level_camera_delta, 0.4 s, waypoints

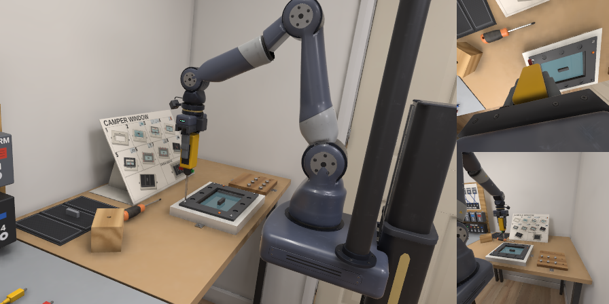R -91 274 991, 0 100 0, 39 0 92, 42. Base. Camera 481, 3 25 97, 99 -11 0

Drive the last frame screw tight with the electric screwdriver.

R500509500500500500490 B500500500
